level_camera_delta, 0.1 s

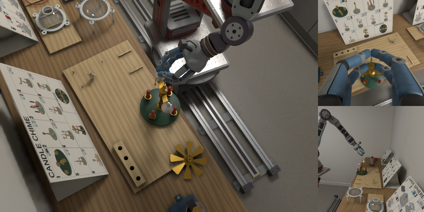R 79 854 477, -72 67 -17, -22 1 98, 0, tips 18 -6 146, 18 7 146, -18 14 147, -18 -14 147. Base. Camera 1143, 7 92 39, 100 -7 0

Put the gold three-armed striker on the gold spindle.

R500506500t500503499i500495499m500494498r500506498 B500500500
